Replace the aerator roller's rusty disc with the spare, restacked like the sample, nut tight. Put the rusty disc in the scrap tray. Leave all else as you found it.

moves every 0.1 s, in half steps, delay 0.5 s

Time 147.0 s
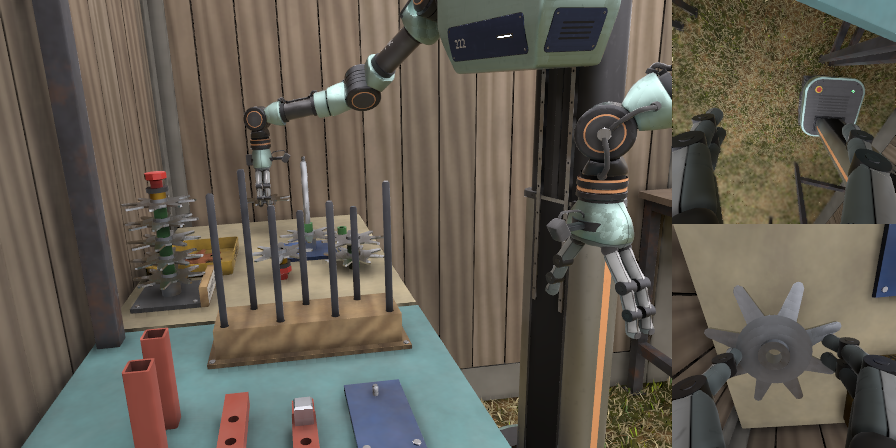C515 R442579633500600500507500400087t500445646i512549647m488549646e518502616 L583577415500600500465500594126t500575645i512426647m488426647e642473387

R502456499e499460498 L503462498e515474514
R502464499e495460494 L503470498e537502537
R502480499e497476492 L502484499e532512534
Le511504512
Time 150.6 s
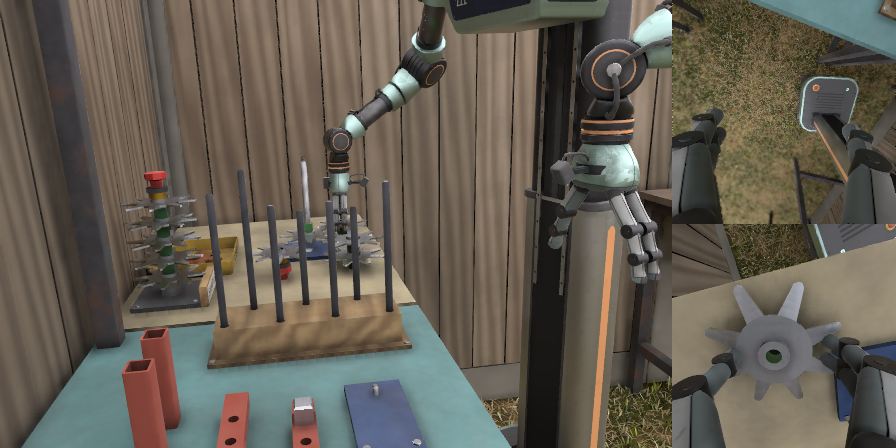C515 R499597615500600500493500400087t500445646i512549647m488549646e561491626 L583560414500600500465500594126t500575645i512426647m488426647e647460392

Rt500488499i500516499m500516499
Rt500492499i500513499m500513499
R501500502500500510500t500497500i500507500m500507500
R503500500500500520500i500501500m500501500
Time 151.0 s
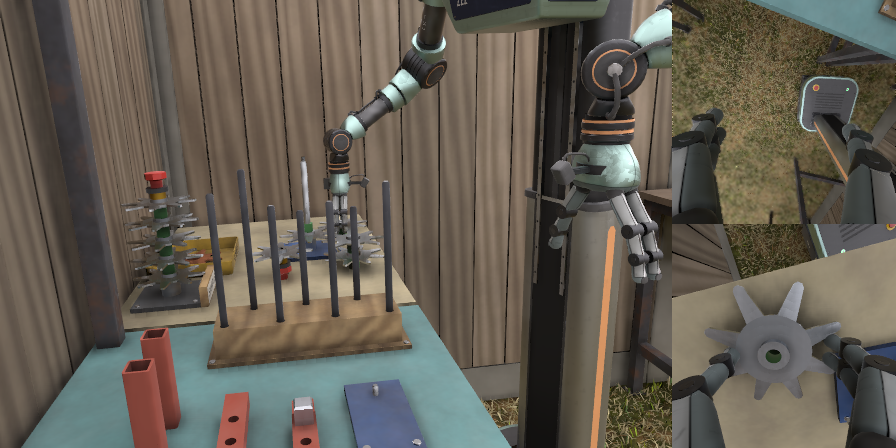C515 R499597614500600500493500400093t500442646i512551647m488552647e561491626 L583560414500600500465500594126t500575645i512426647m488426647e647460392

R506502501500502534500
R504504502500502544500t500501500m500499500
R506506501500500544500
R504506499501500542500
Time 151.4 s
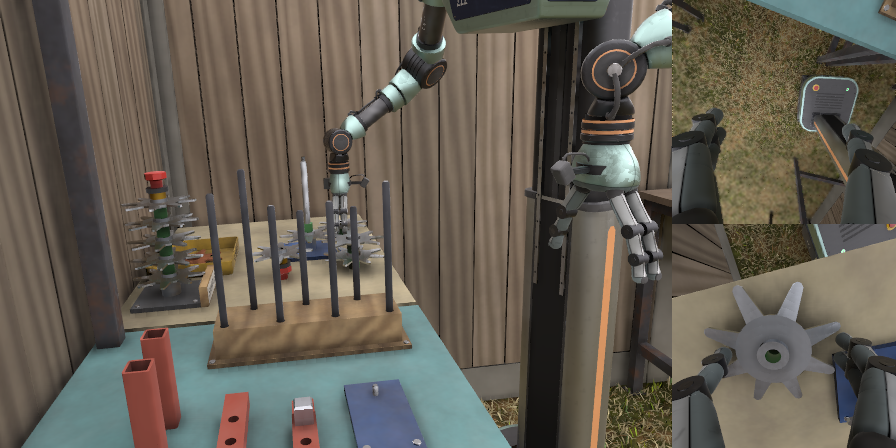C515 R498597614499600500493500400116t500432645i512565646m488566646e561491626 L583560414500600500465500594126t500575645i512426647m488426647e647460392

R502506499499500533500
R502504499499500523500
hold
hold
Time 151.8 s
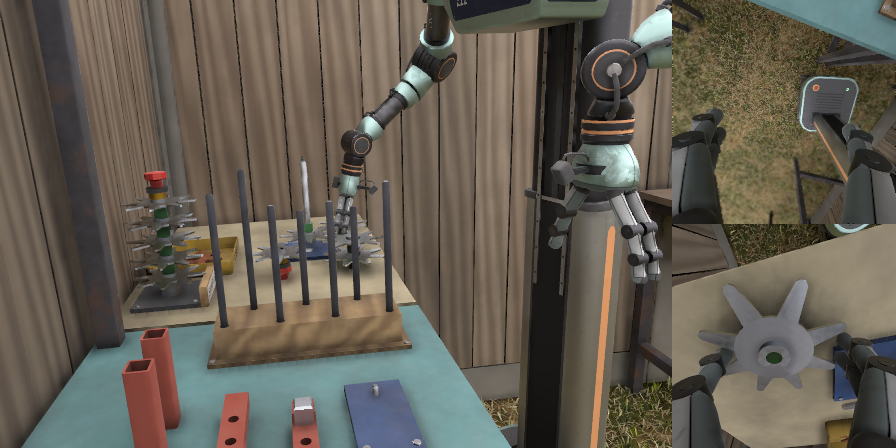C515 R498598615474597501492499400115t500434646i512565647m488565646e569488628 L583560414500600500465500594126t500575645i512426647m488426647e647460392

hold
hold
hold
hold
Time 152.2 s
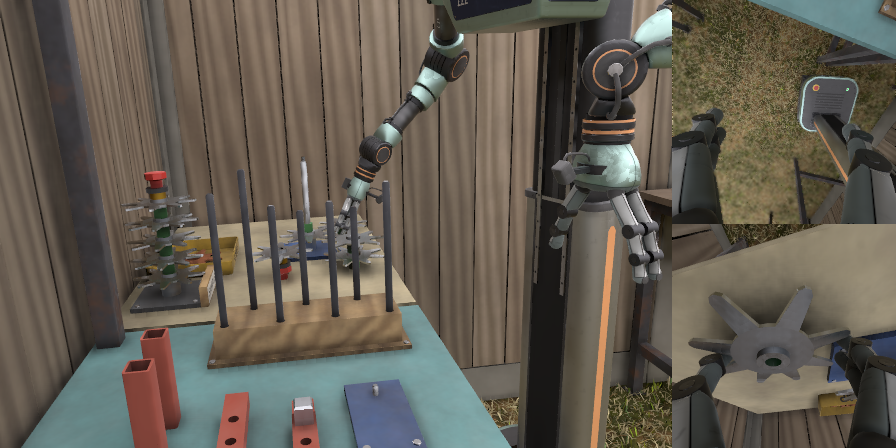C515 R499599615454589500493497400114t500434646i512565647m488565646e577488627 L583560414500600500465500594126t500575645i512426647m488426647e647460392

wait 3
Rt500508500i500492500m500491500
R500500500500498500500t500511500i500488500m500488500
Rt500510500i500488500m500488500
R500500500498500501500t500507500i500488500m500488500
R499498498t500505500i500488500m500501500
Rt500497500i500499500m500497500
Rt500504502i500496501m500493501
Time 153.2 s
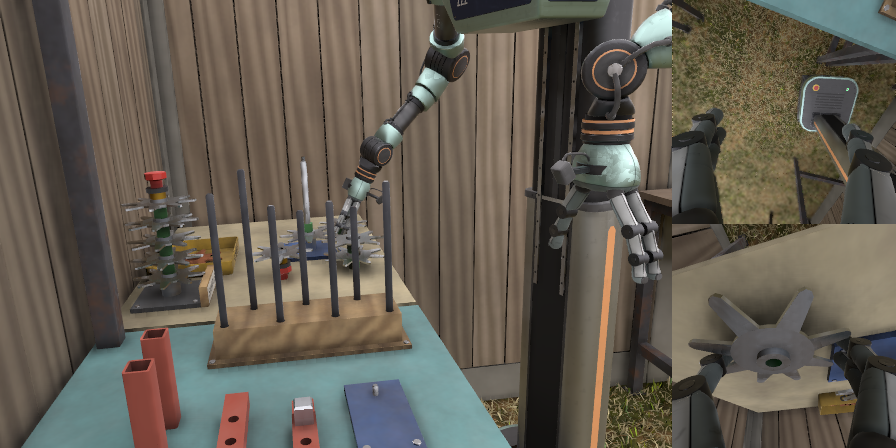C515 R498599615454589501493497400107t500437646i512562647m488561647e577488626 L583560414500600500465500594126t500575645i512426647m488426647e647460391

Rt500512502i500492501m500486501
Rt500515502i500489501m500486501
Rt500519500i500485499m500482500
hold
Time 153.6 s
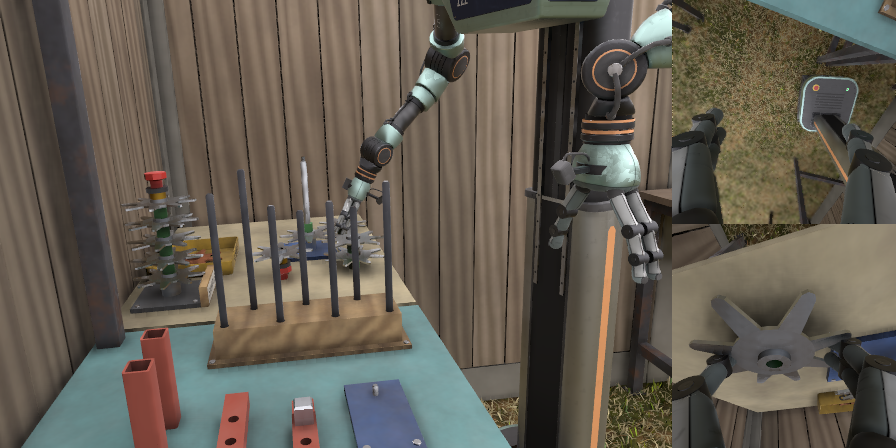C515 R498599615454589500493496400092t500443646i512549647m488554646e577488626 L583560414500600500465500594126t500575645i512426647m488426647e647460391

Rm500483499
Ri500489499
hold
R500494500500500497500
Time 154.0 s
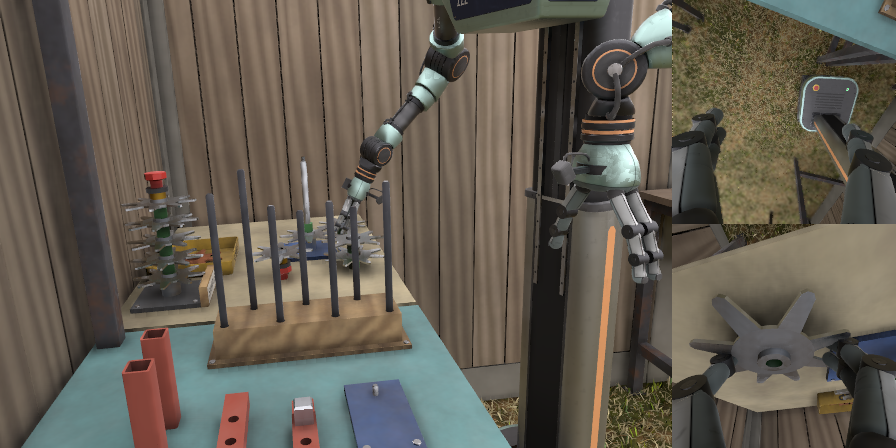C515 R498599614454589500493496400089t500443647i512548647m488551647e577488626 L583560414500600500465500594126t500575645i512426647m488426647e647460391

R500490500501500492500
R498486501500500490500
R497486500499500491500
R499490498498500494500
R502492499500500497500
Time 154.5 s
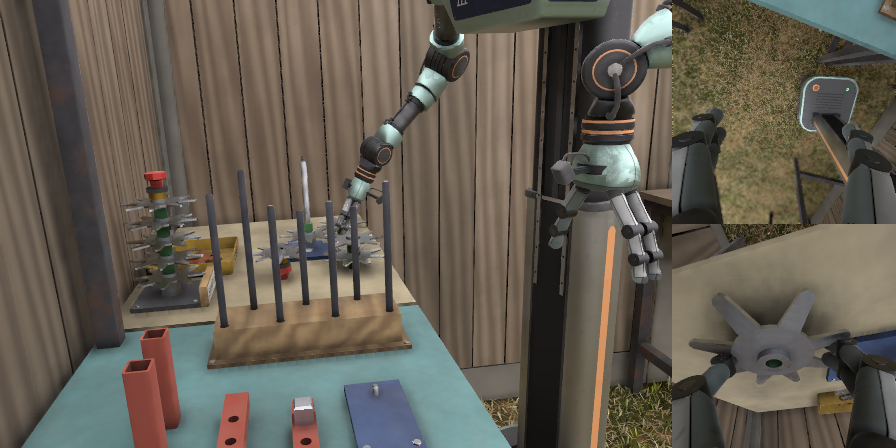C515 R498599615454589500493496400087t500444646i512546646m488551646e577488626 L583560414500600500465500594126t500575645i512426647m488426647e647460391

hold
hold
R494486499t500522500i500487500m500481500
R486472501502500499500t500529498i500482499m500476499
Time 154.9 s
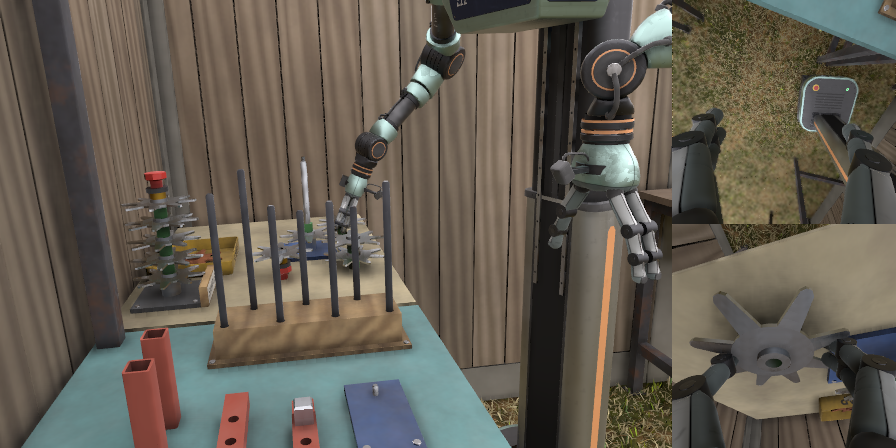C515 R498597615460592500493497400087t500444646i512546647m488550646e575486629 L583560414500600500465500594126t500575645i512426647m488426647e646460391

R472458503504500495500t500530498i500481499m500475499
R461448501505500494500i500481498m500475498
R448434496505500494500m500474498
R440422492507500492500
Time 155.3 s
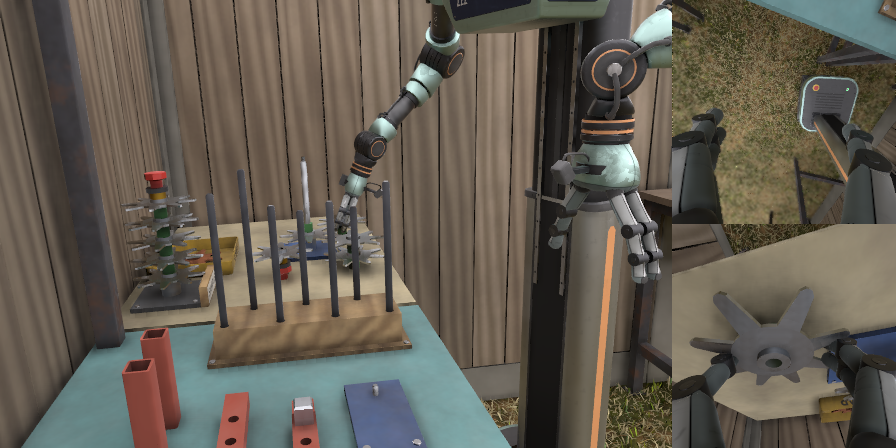C515 R498597615461592500493497400087t500444646i512546647m488550646e574485629 L583560414500600500465500594126t500575645i512426647m488426647e646460391

R432416488507500492500
R430414482507500492500
R434412477507500492500
R434410471506500495500
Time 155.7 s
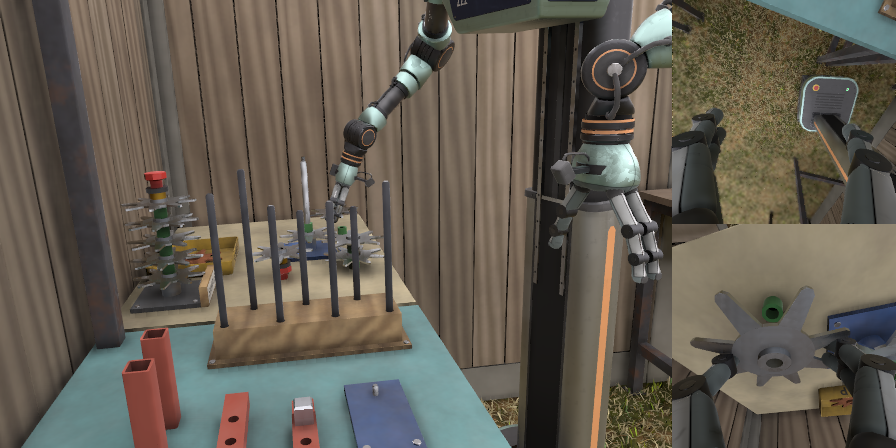C515 R492587615464593502493500400085t500445646i512545647m488550646e568480634 L583560414500600500465500594126t500575645i512426647m488426647e647460391

R437412464505500496500
R442412458
R451412449
R459414441498500501500
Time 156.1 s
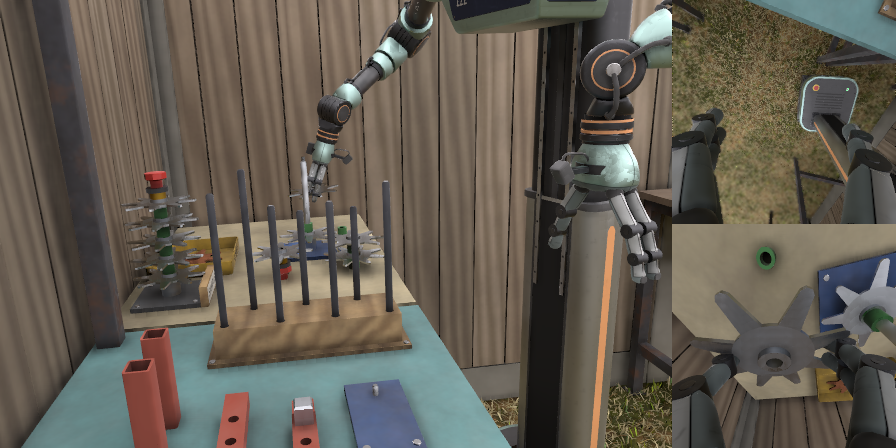C515 R477570612470595507493505400085t500445646i512545647m488550646e553470640 L583560415500600500465500594126t500575645i512426647m488426647e647460392

R481424433495500506500
R501432423491500511500
R531454423489500513500
R553476427490500510500
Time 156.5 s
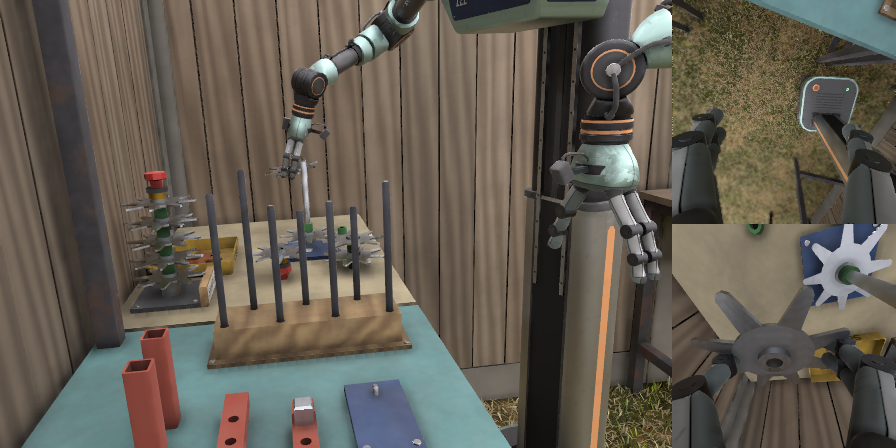C515 R464552604472596510493508401085t500445646i512545647m488550646e542464640 L583560414500600500465500594126t500575645i512426647m488426647e647460391

R564498439491500509500
R561510455495500506500
R547514473497500502500
R531512482
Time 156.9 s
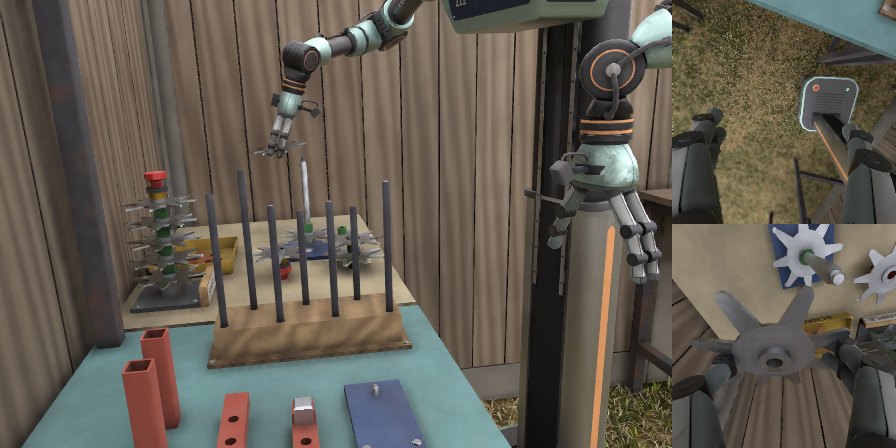C515 R460539591469595506492504400085t500445646i512545647m488550646e537464638 L583560414500600500465500594126t500575645i512426647m488426647e647460391

R517506493
hold
hold
R500496500
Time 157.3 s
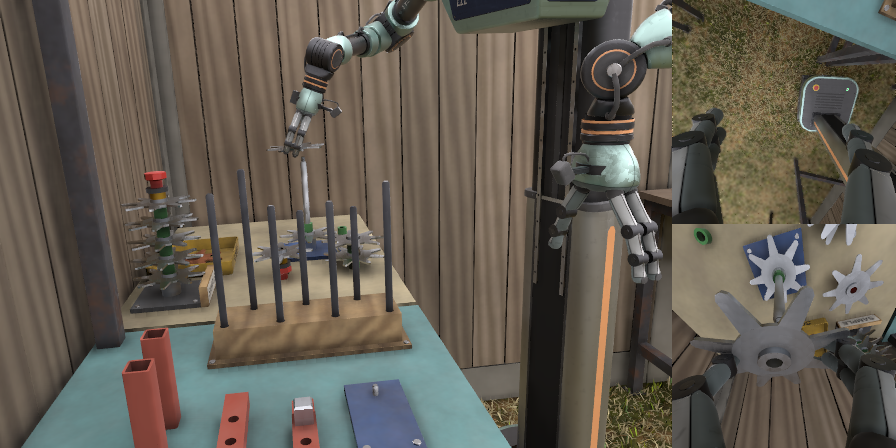C515 R473538578462593501492497400085t500445646i512545647m488550646e541465639 L583560414500600500465500594126t500575645i512426647m488426647e647460391

hold
hold
R504500502500500503500
R504504502498500504500
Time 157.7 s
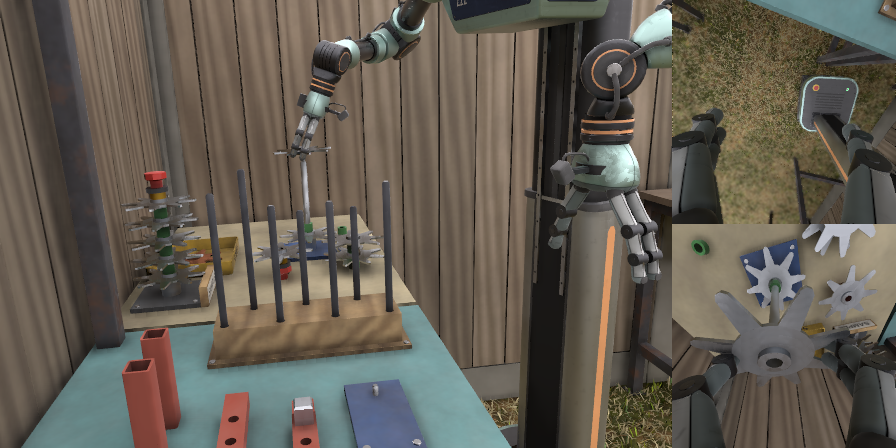C515 R476540576462593500492497400085t500445646i512545647m488550646e546471638 L583560414500600500465500594126t500575645i512426647m488426647e647460391

R504510502498500504500
R503514500
hold
R502500499
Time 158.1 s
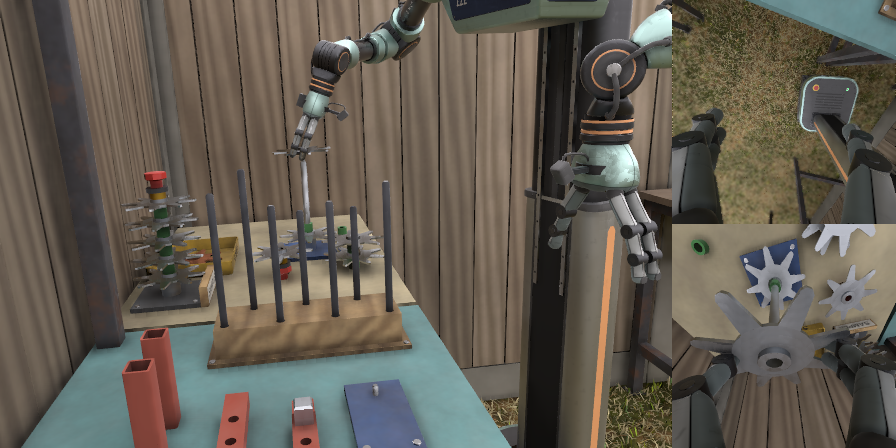C515 R475540576462593500492497400085t500445646i512545647m488550646e546471638 L583560414500600500465500594126t500575645i512426647m488426647e647460391

hold
hold
hold
hold
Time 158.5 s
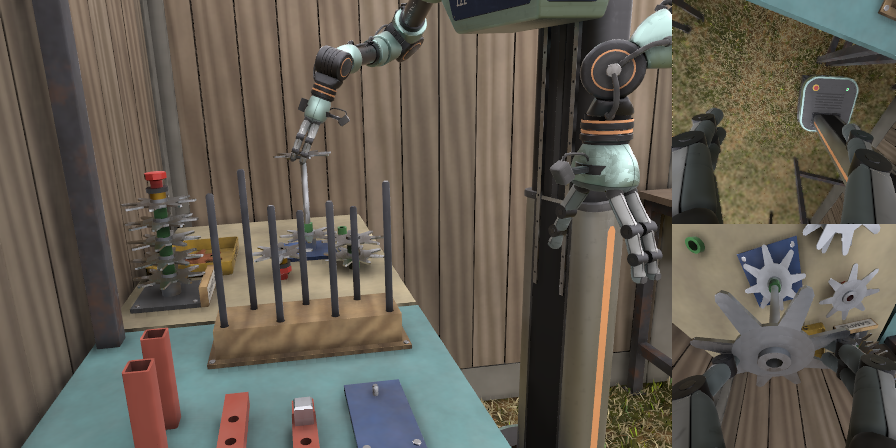C515 R476543576461592499492495400085t500445646i512545647m488550646e548472637 L583560414500600500465500594126t500575645i512426647m488426647e647460391

R504496499
R506496501
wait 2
R502496499
hold
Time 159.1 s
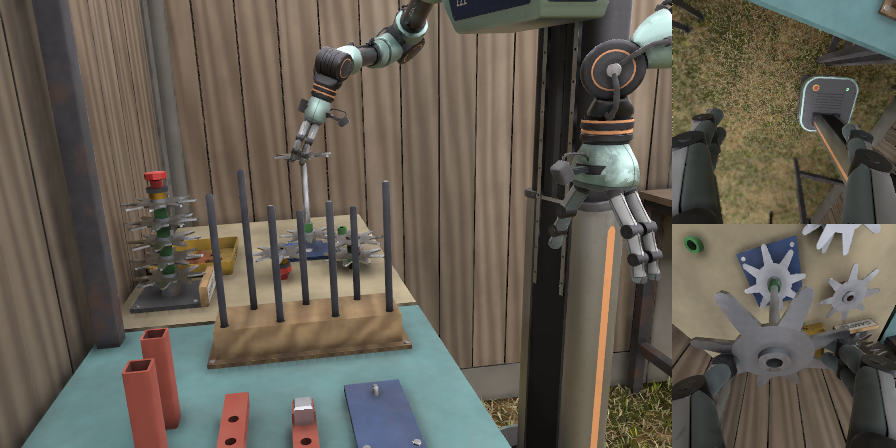C515 R475543576460592499492496400085t500445646i512545647m488550646e548474637 L583560414500600500465500594126t500575645i512426647m488426647e647460391

R502506499
R503526500500498500500
R503552500500494500500
R504578499501490502500
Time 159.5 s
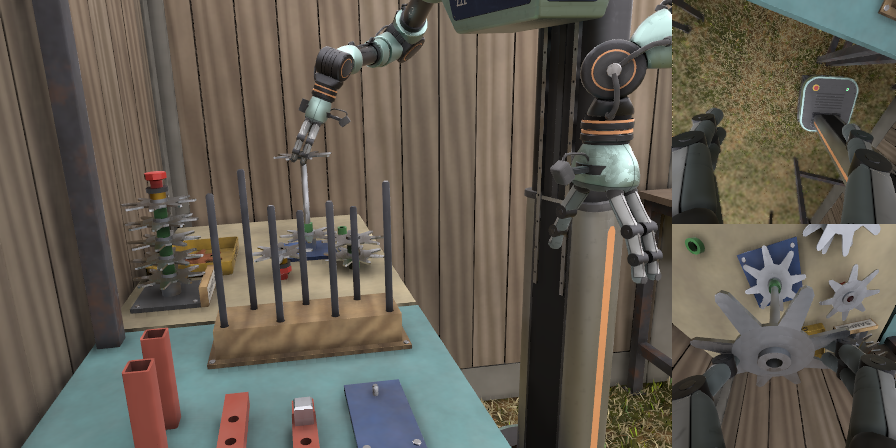C515 R476543577461592499492496400085t500445646i512545647m488550646e548473637 L583560414500600500465500594126t500575645i512426647m488426647e647460391

R504592499501488502500
R506596501500488500500
R503588500500488500500
R503580500500490500500
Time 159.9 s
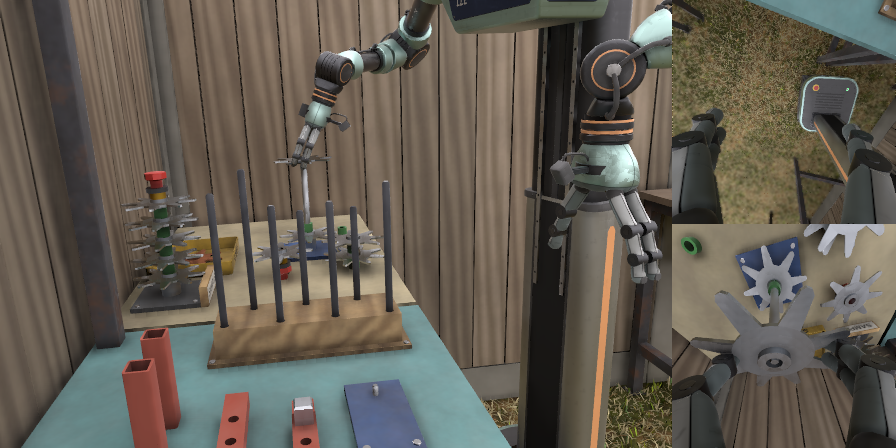C515 R476547576461592499493496400085t500445646i512545647m488550646e551478635 L583560414500600500465500594126t500575645i512426647m488426647e647460391

R503566500500492500500
R503552500500492500500
R503542500500494500500
R503528500500496500500
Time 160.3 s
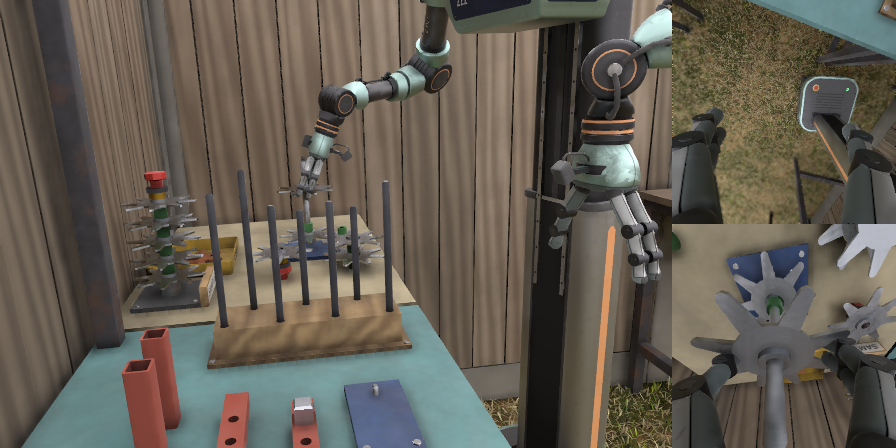C515 R476567576461592495502496400085t500445646i512545647m488550646e564495622 L583560414500600500465500594126t500575645i512426647m488426647e646460391

R503516500
hold
hold
hold
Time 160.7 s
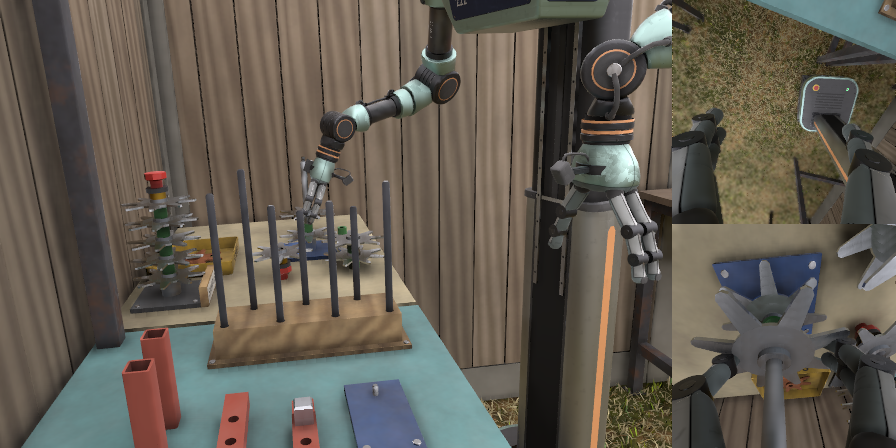C515 R476581576461592493509496400085t500445646i512545647m488550646e568502613 L583560414500600500465500594126t500575645i512426647m488426647e646460391

R501498502t500515500i500491499m500487500
R501498502500498500500t500499500i500500501m500500501
Rt500499500i500501500m500501500
R501498502501500502500t500498500i500502500m500502500
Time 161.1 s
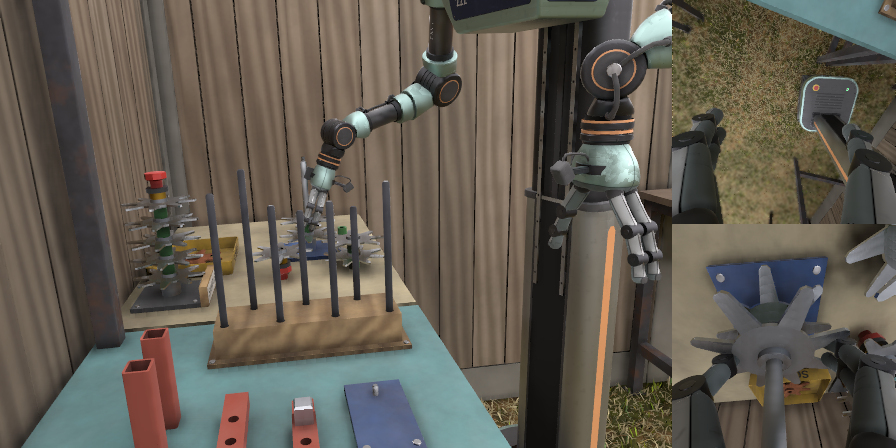C515 R476585576461592492510496401085t500445646i512545647m488550646e568504610 L583560414500600500465500594126t500575645i512426647m488426647e647460391

Rt500497500i500503500m500503500
R503498500500502500500t500494500i500511500m500507500
Rt500487499i500520499m500515500
Rt500490499i500522498m500516500
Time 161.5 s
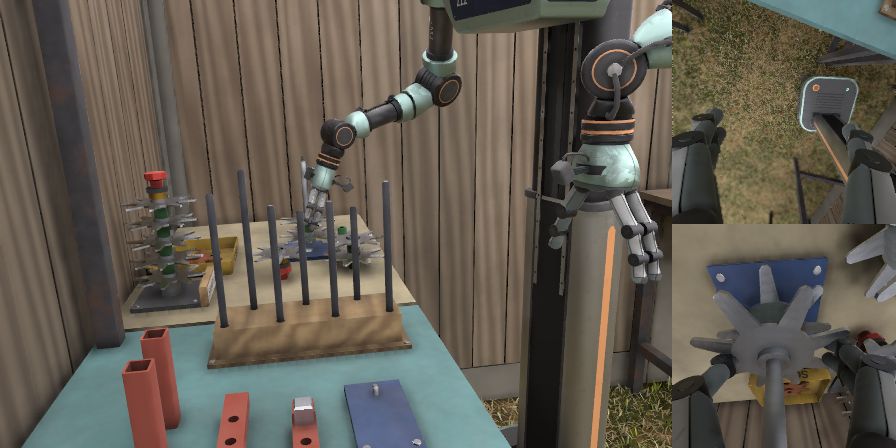C515 R476585576462592492511496401088t500443646i512546647m488551646e568504610 L583560414500600500465500594126t500575645i512426647m488426647e647460391

Rt500494500i500511499m500508500
R500496500t500501500i500501500m500501500
R500484500m500496500
R501468502t500503500
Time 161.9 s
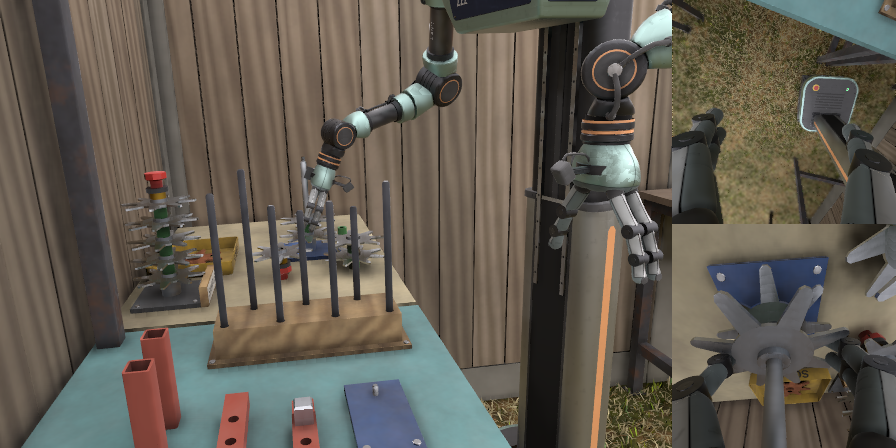C515 R476584576461592493510496401099t500439646i512553647m488556646e568504610 L583560414500600500465500594126t500575645i512426647m488426647e647460391

R501458502
R501456502
R501470502
hold
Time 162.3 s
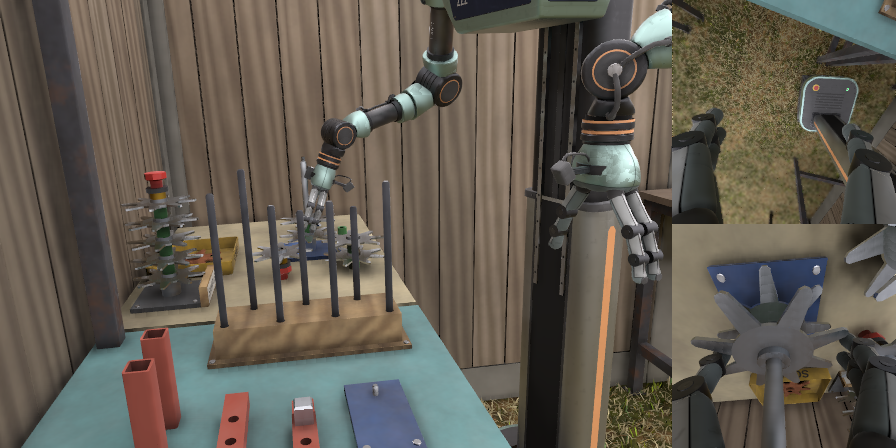C515 R476584576461592493510496401118t500432645i512567646m488567646e568504610 L583560414500600500465500594126t500575645i512426647m488426647e647460392

hold
hold
hold
hold
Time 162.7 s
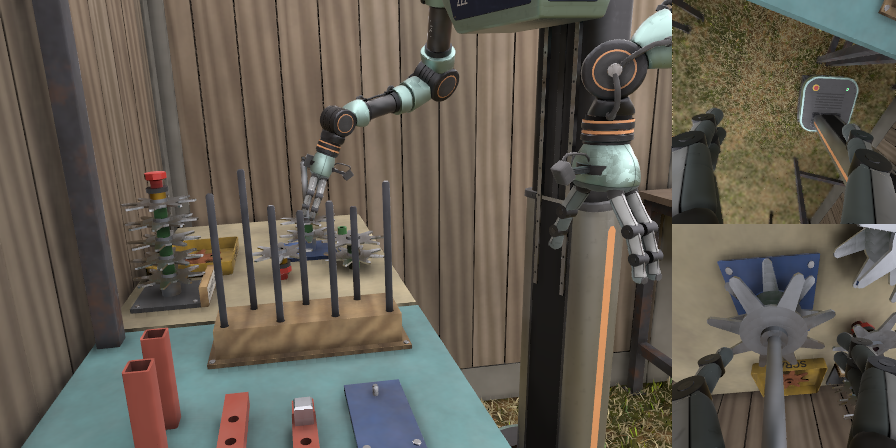C515 R477576576461592493510496401114t500434645i512566647m488565646e567500615 L583560414500600500465500594126t500575645i512426647m488426647e647460392

R498500501
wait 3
R507496510t500508500i500492500m500491500
R516496518t500511500i500488500m500487500
R524496530t500510500i500488500m500487500
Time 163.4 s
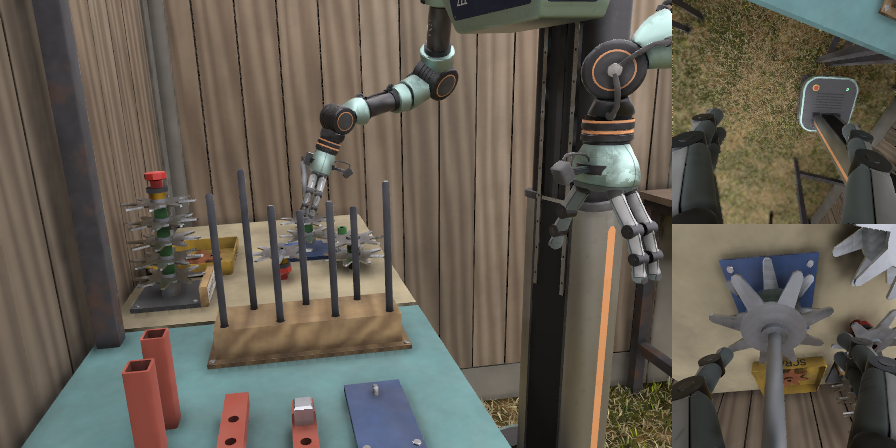C515 R476575576461592493510496401114t500434645i512566647m488565646e567500616 L583560414500600500465500594126t500575645i512426647m488426647e647460391

R530496538t500507500i500488500m500487500
R540496548t500505500i500488500m500487500
R547496555503500500500t500505500i500488500m500487500
R548498556t500506500i500488500m500487500
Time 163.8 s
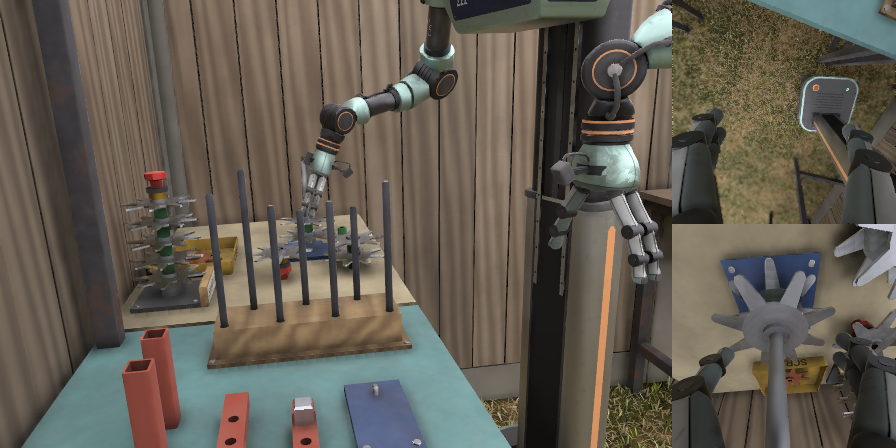C515 R477575578461592493510496401107t500437645i512562647m488561646e567499617 L583560414500600500465500594126t500575645i512426647m488426647e647460391

R550502558502500499500t500508500i500488500m500488500
R544510560502500499500t500509500i500488500m500490500
R535518561503500500500t500510500i500495500m500495500
R528530562503500500500t500510500i500495500m500497500
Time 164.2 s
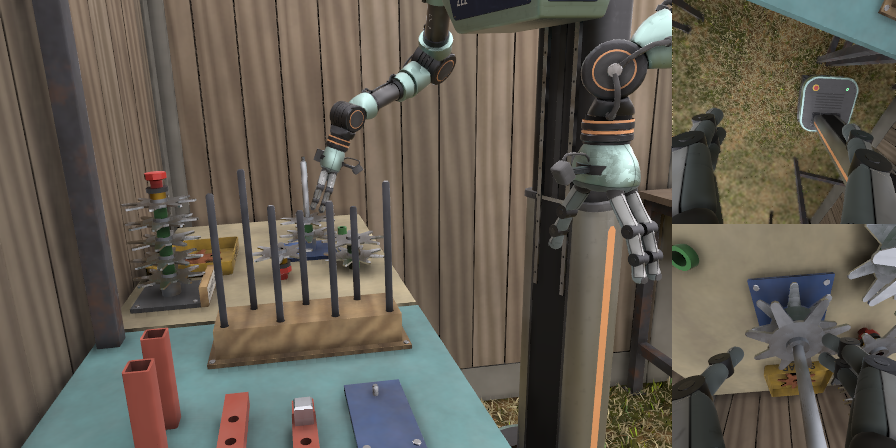C515 R483575585461592493509496401085t500446645i512549647m488547646e568489627 L583560414500600500465500594126t500575645i512426647m488426647e647460391

R521538559t500512500i500496500m500498500
R518542556503500500500t500502500m500497500
R515544551t500510498i500489498m500490498
R511540542t500502500i500499500m500499500
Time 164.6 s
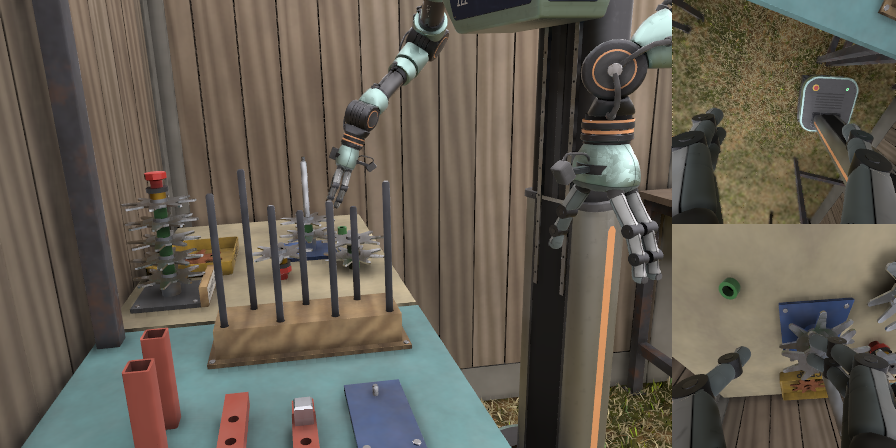C515 R494576599461592494510498400060t500455645i512534647m488532646e566473638 L583560414500600500465500594126t500575645i512426647m488426647e647460391

R508534531t500511498i500494498m500494499
R506526522502500499500t500501501i500504501m500505501
R502516513m500504501
R500508507
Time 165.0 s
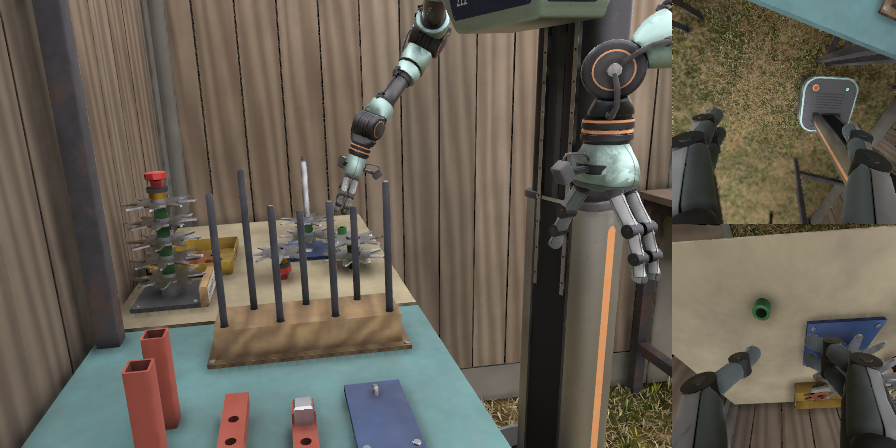C515 R498584611461592496510500400048t500465645i512530647m488529646e567471639 L583560414500600500465500594126t500575645i512426647m488426647e647460391

hold
hold
hold
hold
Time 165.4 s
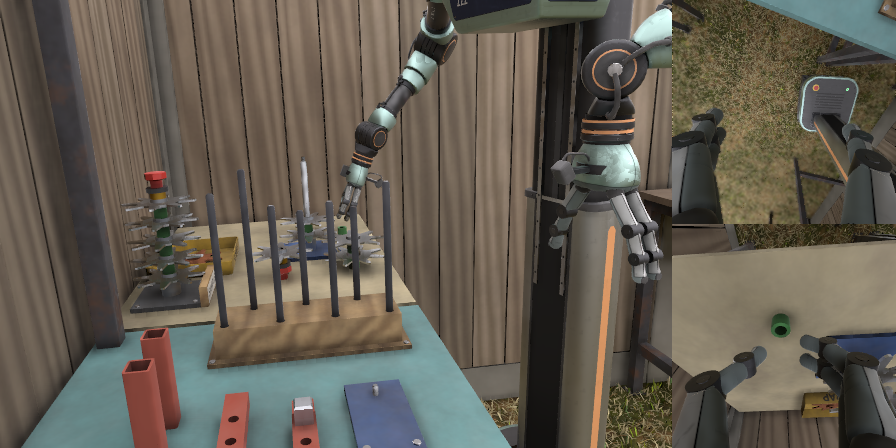C515 R500591617461592496510500400037t500472645i512526646m488526646e571476636 L583560414500600500465500594126t500575645i512426647m488426647e646460391

R501514502
R500528503
R498536501
R500536500
R500532500
R501522502
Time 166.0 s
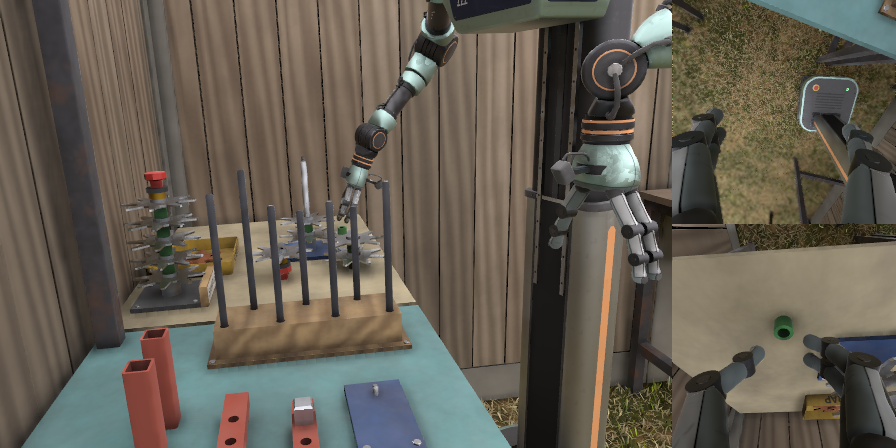C515 R499592618461592497510500400042t500470646i512529647m488529647e571477635 L583560414500600500465500594126t500575645i512426647m488426647e647460391

R501512502
hold
hold
hold
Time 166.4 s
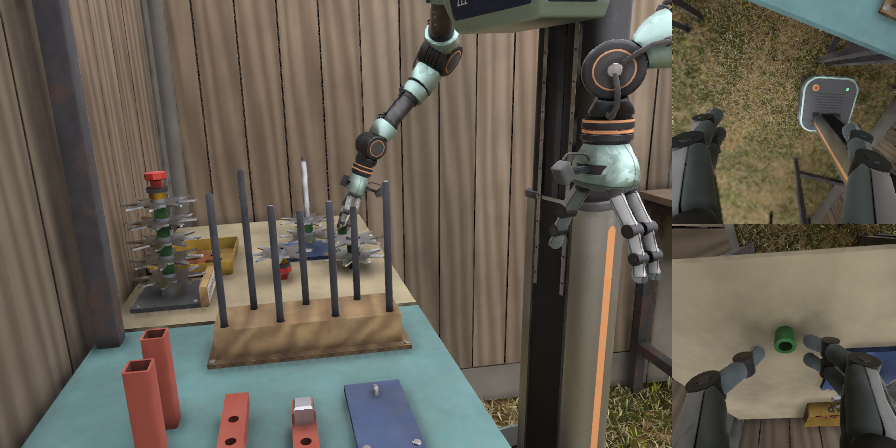C515 R499598618461592496510500400042t500470646i512529647m488529647e573485630 L583560414500600500465500594126t500575645i512426647m488426647e647460391

Rt500508500i500492500m500491500
Rt500512500i500488500m500488500
Rt500512500m500488500
Rt500505500i500495500m500496500
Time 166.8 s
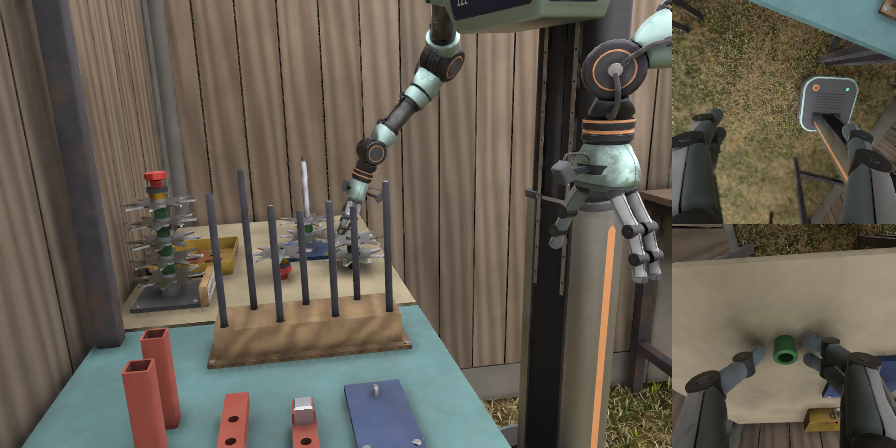C515 R499602618461592496510500400042t500470646i512529646m488529647e574488627 L583560414500600500465500594126t500575645i512426647m488426647e647460392

Rt500506498i500495499m500495498
Rt500513495i500491497m500489496
Rt500520491i500485495m500483494
Rt500517493i500488496m500485495
Rt500513495i500491497m500487496
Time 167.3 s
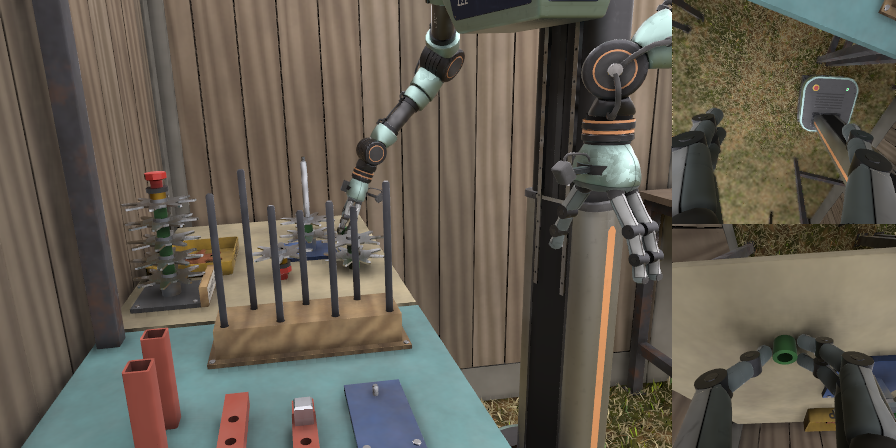C515 R499602618461592496510500400024t500480646i512521647m488520647e574488627 L583560414500600500465500594126t500575645i512426647m488426647e647460392

R500498500
R500492500
R499482498
R497464492500504497500
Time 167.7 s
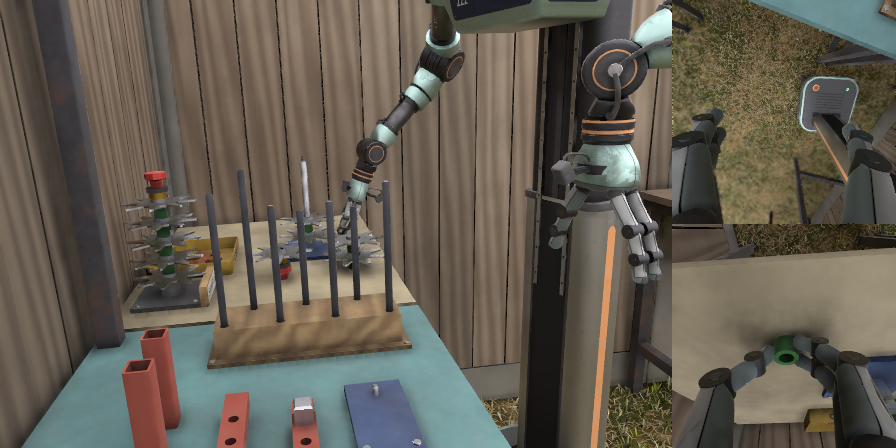C515 R499602618461592496510500400017t500483645i512517646m488518646e574488627 L583560414500600500465500594126t500575645i512426647m488426647e647460391

R494446485502508493500
R488430469507510490500
R483418453511512485500t500515494i500490497m500485495
R481410440515514479500t500517492i500488496m500484494
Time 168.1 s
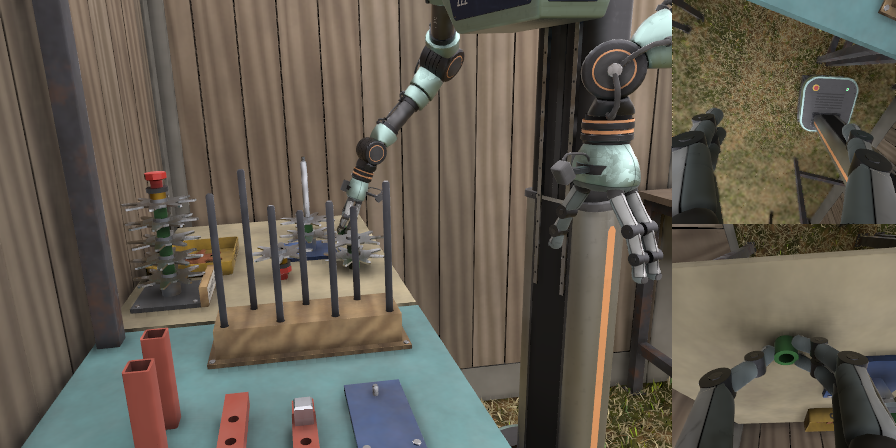C515 R499601618461592497510500400017t500483645i512517646m488518646e574488628 L583560414500600500465500594126t500575645i512426647m488426647e646460391

R481408433515516477500t500519491i500487495m500482493 L500500500
R484408430513516481500
R487410428513514483500
R488412429511512487500
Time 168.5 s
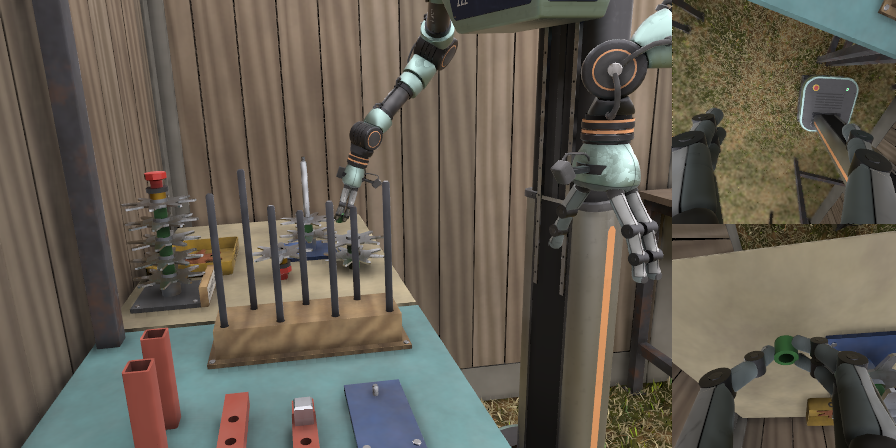C515 R498589614467594502504504400017t500483645i512517646m488518646e571480634 L583560414500600500465500594126t500575645i512426647m488426647e647460391

R488412429509512491500
R485410432504512499500
R482408431500512507500
R475412442493512518500
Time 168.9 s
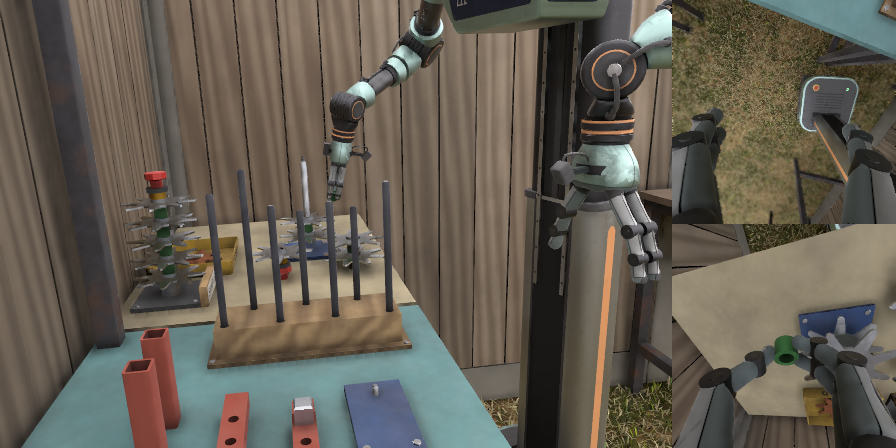C515 R494572601480597513495513401017t500483645i512516646m488518646e561477636 L583560414500600500465500594126t500575645i512426647m488426647e647460392

R467420458487510529500
R457442485485508533500
R452470505484506529500
R459494515489504518500
